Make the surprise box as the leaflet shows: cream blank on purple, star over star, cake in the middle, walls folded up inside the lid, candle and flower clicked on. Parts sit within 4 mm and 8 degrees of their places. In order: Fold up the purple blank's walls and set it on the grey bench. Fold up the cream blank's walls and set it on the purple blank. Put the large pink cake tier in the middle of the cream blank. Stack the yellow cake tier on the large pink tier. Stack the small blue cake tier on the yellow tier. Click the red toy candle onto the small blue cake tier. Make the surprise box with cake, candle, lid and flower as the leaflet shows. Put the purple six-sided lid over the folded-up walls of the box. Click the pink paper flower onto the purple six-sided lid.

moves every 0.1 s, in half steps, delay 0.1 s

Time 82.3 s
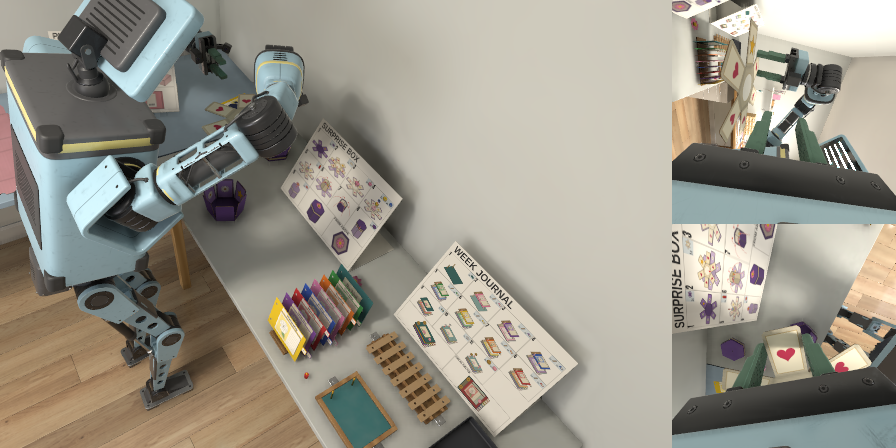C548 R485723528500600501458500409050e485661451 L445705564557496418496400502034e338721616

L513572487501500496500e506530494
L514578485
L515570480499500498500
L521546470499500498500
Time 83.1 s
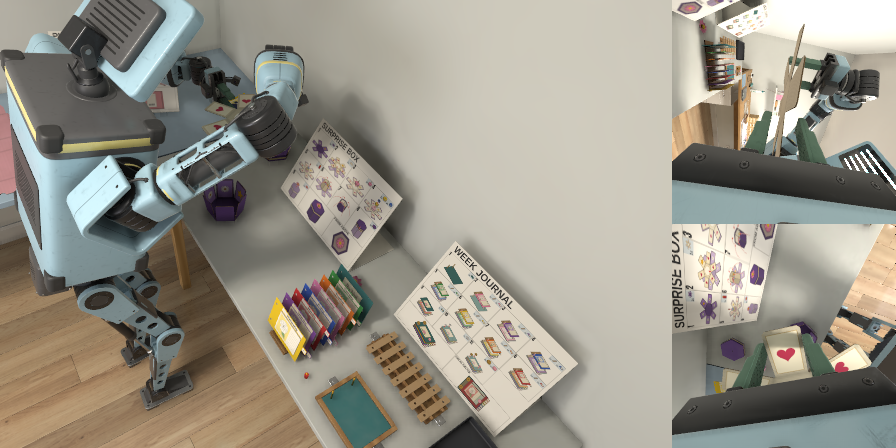C548 R485723528500600500458500409050e485661451 L453726553556494417492400502034e346733613

L520498470
L511500484
hold
L500500500
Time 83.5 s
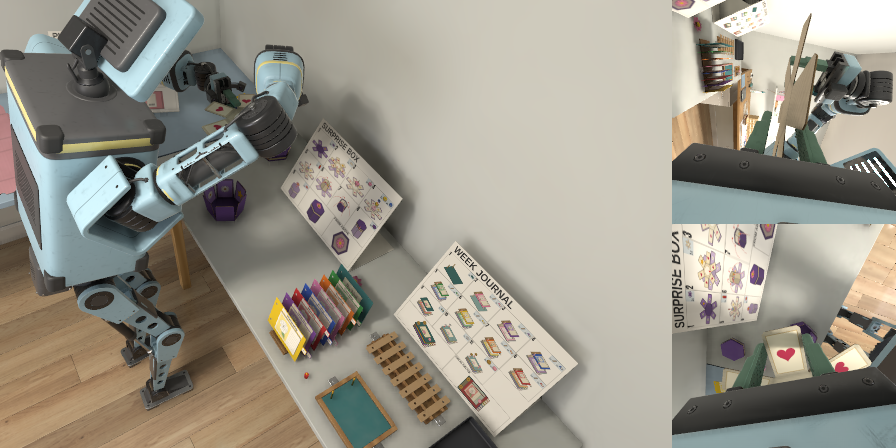C548 R485723528500600500458500409050e485661451 L458726546556494417492400502034e352734613

L500500500500500500466
hold
hold
hold
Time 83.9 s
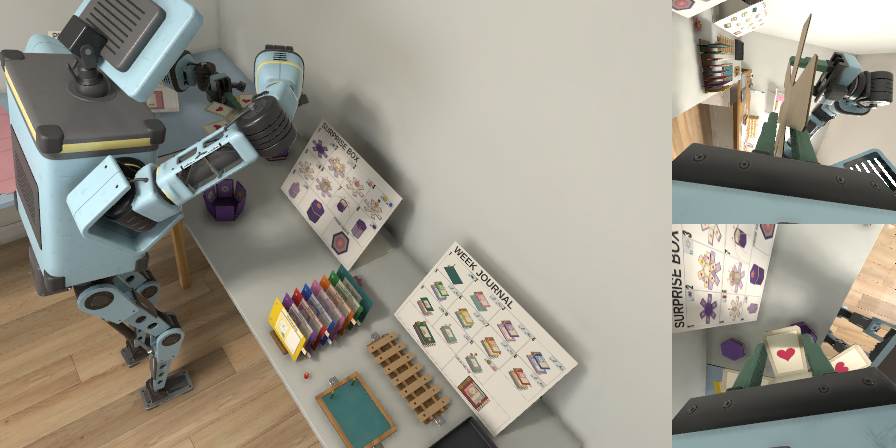C548 R485723528500600501458500409050e485661451 L458726546556494417493400502012e352734613

hold
hold
R500500500500500500516
hold
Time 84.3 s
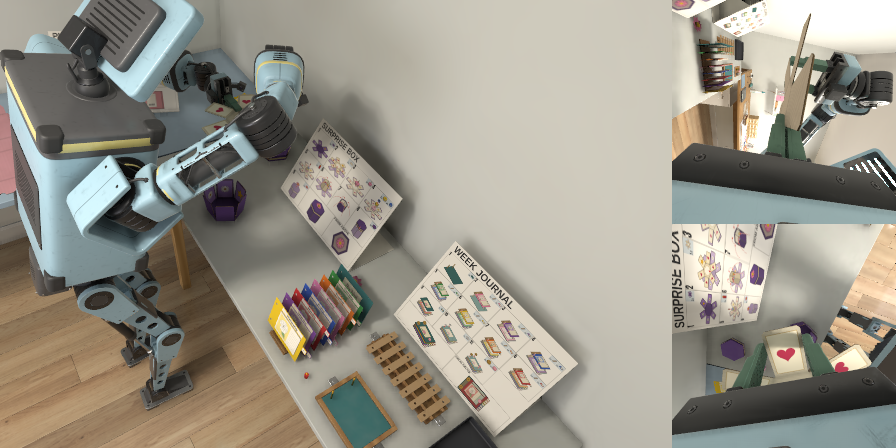C548 R485723528500600501458500409050e485661451 L458726546556494417492400502001e352734613

hold
hold
R502488499499500498500
R504470499499500496500
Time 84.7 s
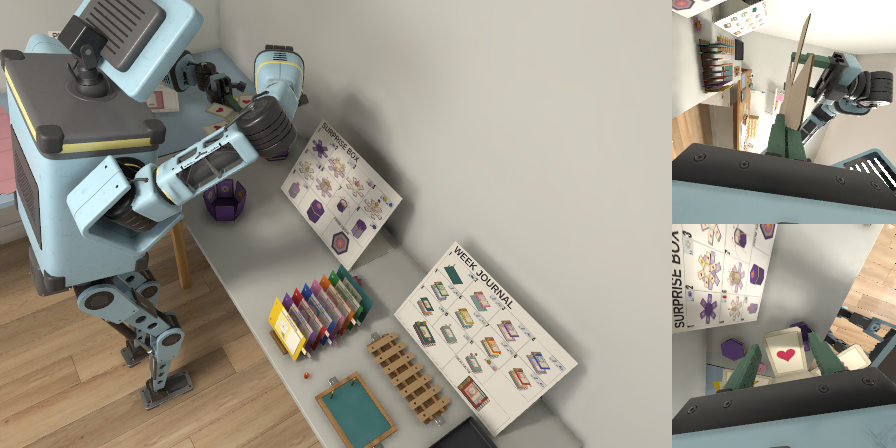C548 R485723528500600501458500409066e485661451 L458726546556494417493400502001e352734613

R485466507507500496484 L503498509497490509500
R451480523520498497500 L509498527491474528500
R430490525530496501471 L513498534487464538500
R432494512533498504500 L515498531489464537500
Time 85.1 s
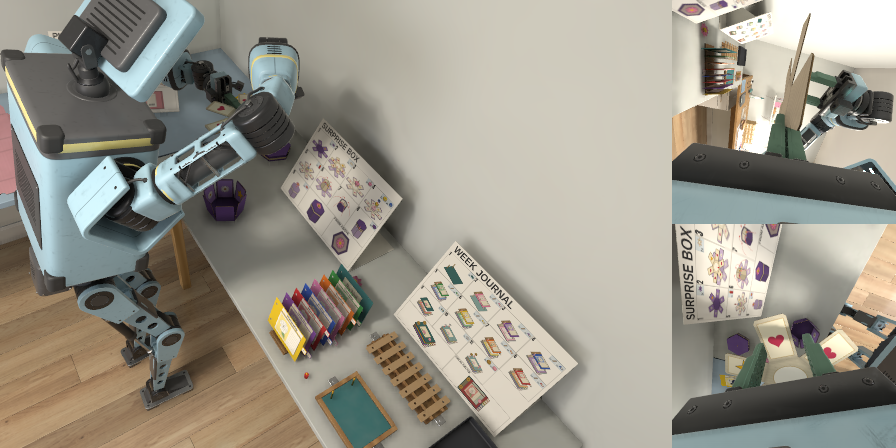C548 R481718530502600507458508409050e483657449 L459725549564498423502400505001e350731614

R441494499532500508473 L516498528491466535500
R456486489527502510500 L515496525491470530500
R472478484520504510500 L513496519492476526500
R479472482518504509500 L512498517493478523500
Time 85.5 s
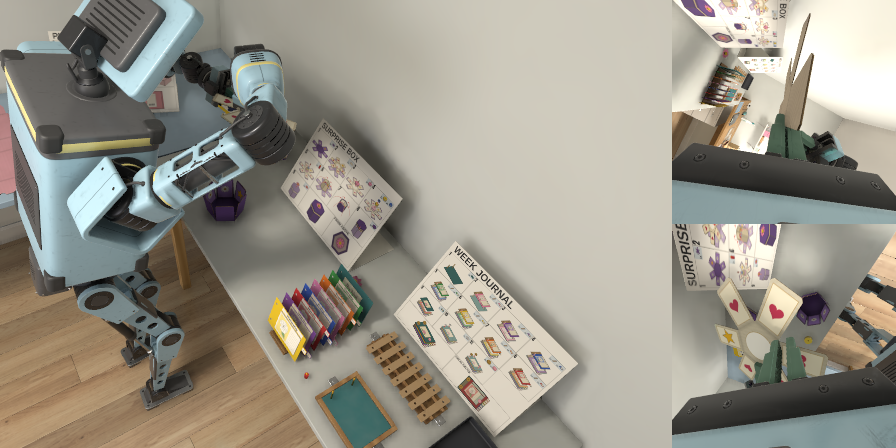C548 R468716530498595530458526413008e484657439 L462725555580511442525405516001e347713618

R481472481518504509492 L512498517492480522500
R489470478516504509500 L509498516494482521500
R496468476513504508500 L509500514496482520500
R499476484508504506500e496498468 L508498510498488513500
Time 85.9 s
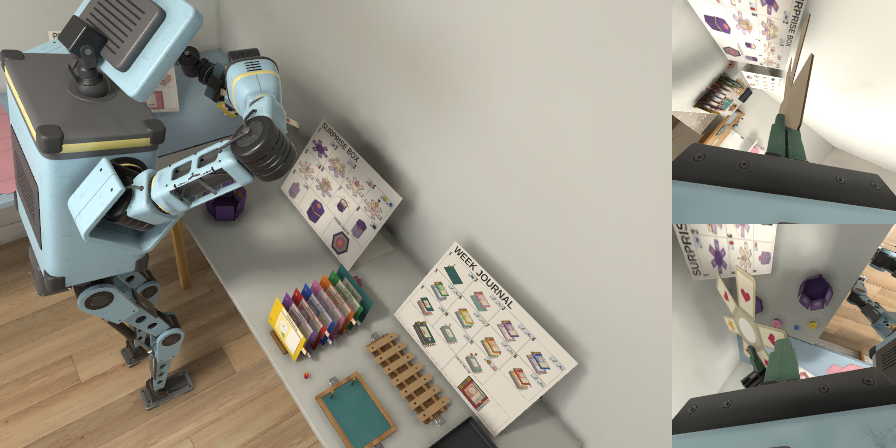C548 R464710526493590542453534419000e485657428 L464724560586522454537411527001e349694617

hold
hold
L501500502
hold
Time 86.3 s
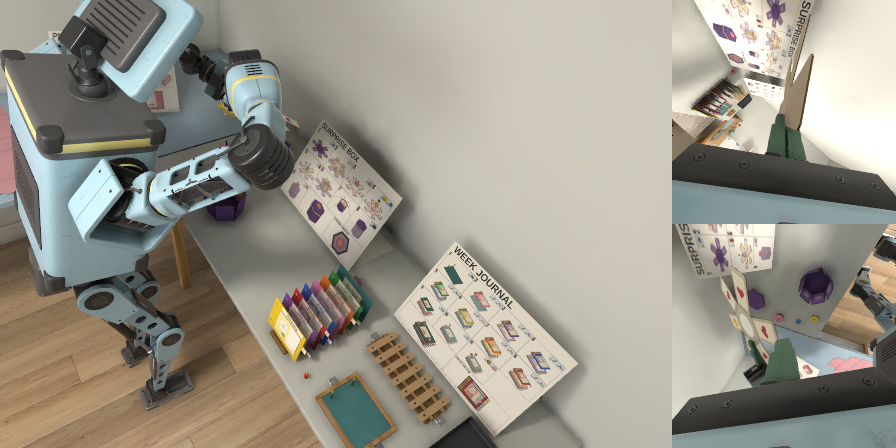C548 R464707524491589546450536421000e485657424 L465724561587527459541414530001e351687616

R499516504
R498536513501500497500
R498550526501500496500
R501550535498502494500
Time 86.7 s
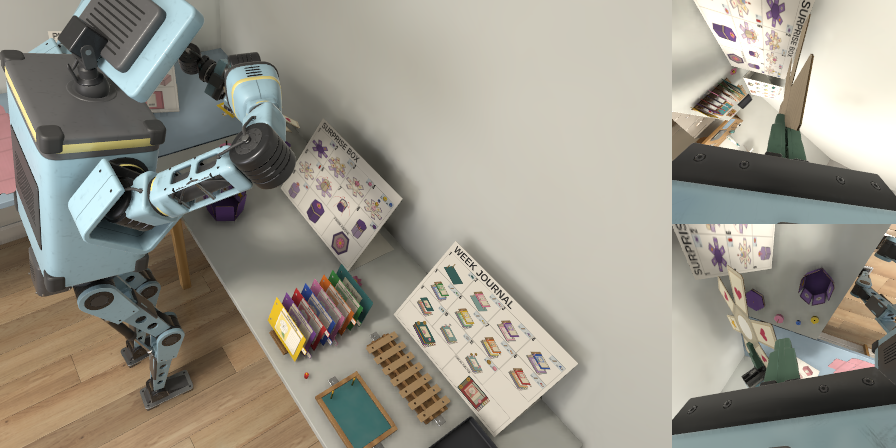C548 R464710525492589546451537421000e486658425 L465724561587527459541414529001e351687616

R516516541
R532468544
R539456552
R540468563
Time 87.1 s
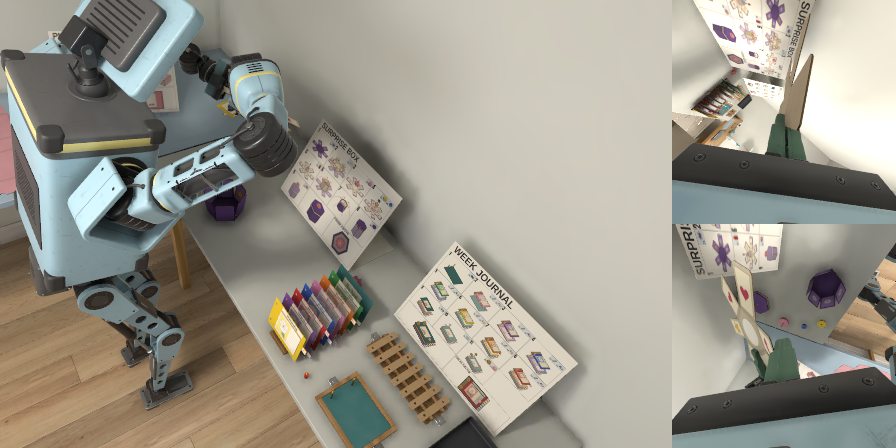C548 R467713534495589545451537421000e486658434 L465724561587527459541414529001e351686616

R536494570
R531516574502500499500
R520542565
R509558552
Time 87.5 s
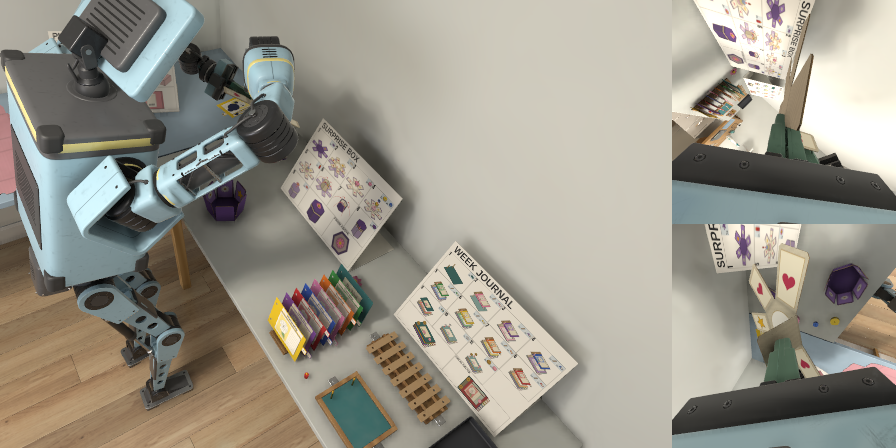C548 R475711549494589545451537421000e486661448 L465724561587527459541414529001e351686616

R501556535
R496544518
R494526508
R496512501
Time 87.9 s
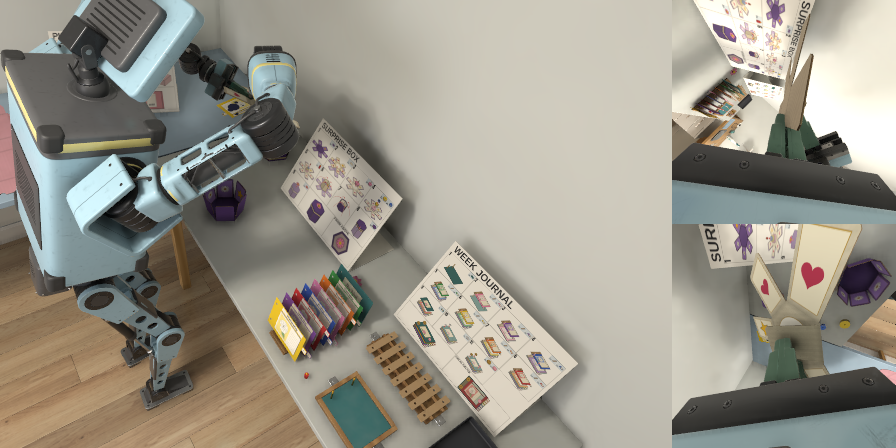C548 R475722558495589545451537421000e486666456 L465724561587527459541414529001e351686616

hold
hold
hold
hold
R506486504
